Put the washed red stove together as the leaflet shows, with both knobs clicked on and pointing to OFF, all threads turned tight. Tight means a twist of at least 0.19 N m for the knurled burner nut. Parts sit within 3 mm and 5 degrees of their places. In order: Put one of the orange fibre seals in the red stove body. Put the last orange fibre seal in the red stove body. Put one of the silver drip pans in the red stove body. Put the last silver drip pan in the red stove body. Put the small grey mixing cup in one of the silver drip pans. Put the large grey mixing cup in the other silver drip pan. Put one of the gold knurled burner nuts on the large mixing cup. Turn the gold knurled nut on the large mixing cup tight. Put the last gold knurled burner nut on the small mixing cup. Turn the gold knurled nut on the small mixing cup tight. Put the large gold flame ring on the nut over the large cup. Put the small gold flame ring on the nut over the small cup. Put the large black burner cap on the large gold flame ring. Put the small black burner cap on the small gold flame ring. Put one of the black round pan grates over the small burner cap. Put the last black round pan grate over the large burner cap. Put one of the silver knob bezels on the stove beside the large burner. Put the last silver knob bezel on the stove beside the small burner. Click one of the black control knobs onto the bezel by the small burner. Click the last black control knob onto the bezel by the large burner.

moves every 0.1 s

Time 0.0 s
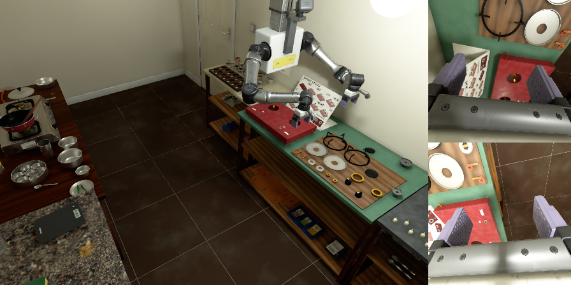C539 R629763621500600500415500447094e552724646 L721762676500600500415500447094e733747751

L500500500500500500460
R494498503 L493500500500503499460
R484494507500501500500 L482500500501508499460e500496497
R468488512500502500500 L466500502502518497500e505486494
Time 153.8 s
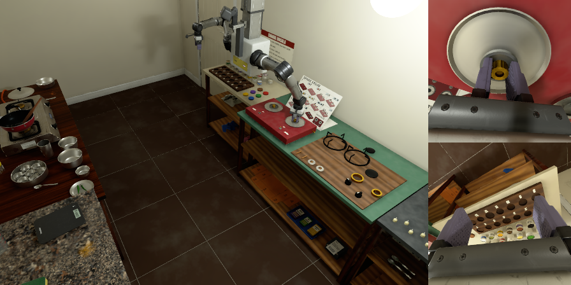C539 R458761931500600500475500597094e523715980 L652825720500600500420500560024e610712699

hold
hold
hold
L500499500500500500510
L500499500500500500508
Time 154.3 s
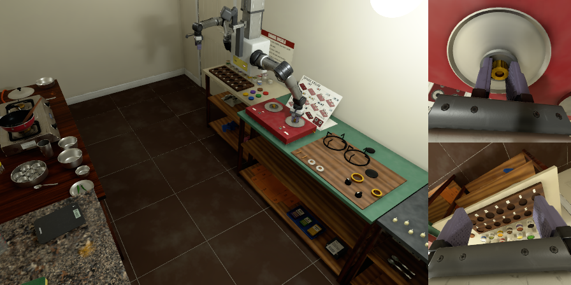C539 R458761931500600500475500597094e523715980 L652825720500600500424500565024e610712699

hold
hold
L500500500500487500500
L500500500500464500500e502498501
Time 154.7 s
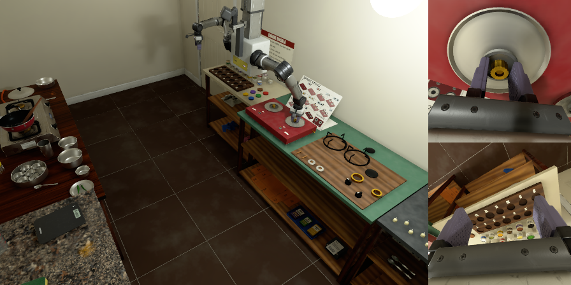C539 R458761931500600500475500597094e523715980 L652825720500600500416500554032e610712699

L500500500500448500500
L500500500500442500500
L500500500500441500500
L501500501501441500500e505496502
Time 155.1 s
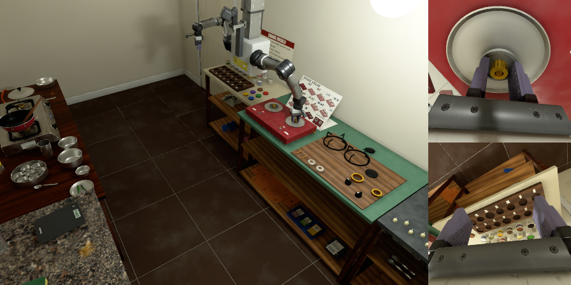C539 R458761931500600500475500597094e523715980 L652825720500600500403500475032e613709700

L501500501500441500500
L500500500500441500500
L500500500500441500500
L500500500500441500500
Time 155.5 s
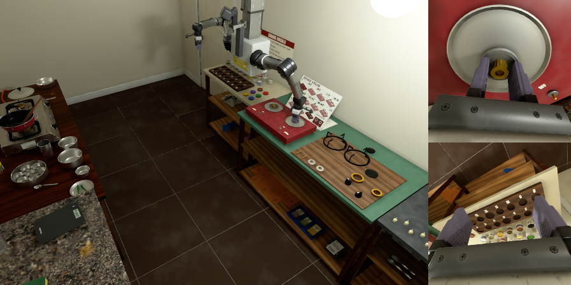C539 R458761931500600500475500597094e523715980 L652825720500600500446500416032e615708701

L500500500500441500500e505497502
L500500500500441500500
L500500500500441500500
L500500500500441500500
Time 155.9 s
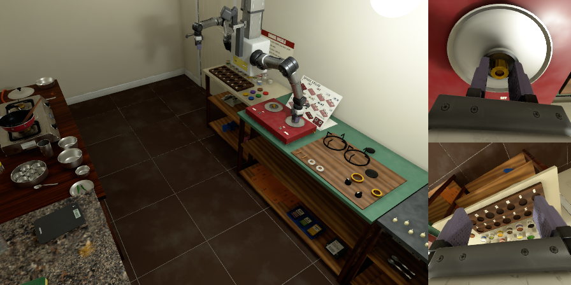C539 R458761931500600500475500597094e523714980 L652825720500600500538500407032e618706703

L500500500500441500500
L500500500500442500500
L500500500500442500500e505497503
L500500500500441500500
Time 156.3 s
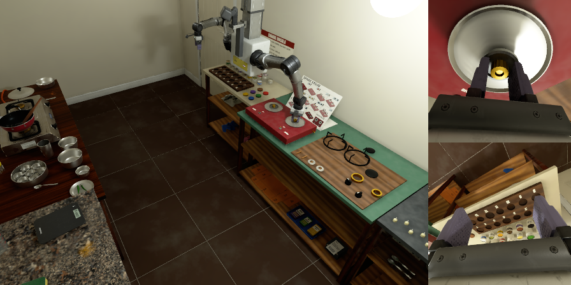C539 R458761931500600500475500597094e523715980 L652825720500600500594500467032e621704704

L500499500500441500500
L500499500500441499500
L500500500500441499500
L500500500500441500500
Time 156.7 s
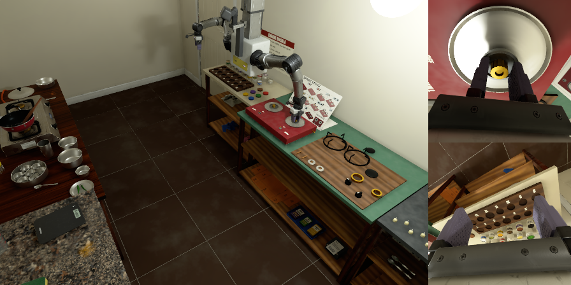C539 R458761931500600500475500597094e523715980 L652824720500600500592500540032e624703706

L500500500500441500500e507497504
L500500500500441500500
L500500500500441500500
L500500500500441500500
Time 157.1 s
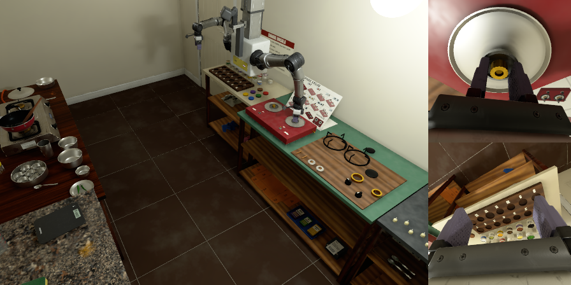C539 R458761931500600500475500597094e523715980 L652824720500600500520500598032e628701708

L500500500500442500500
L500500500500441500500e509497506
L500500500500454500500
L500500500500477500500
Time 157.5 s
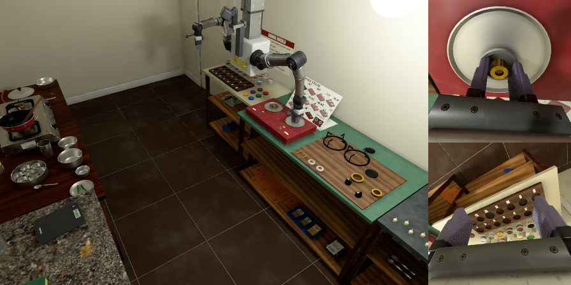C539 R458761931500600500475500597094e523715980 L652824720500600500450500587032e632700711

hold
L500500500500499500500
hold
hold
L500500500500501500488
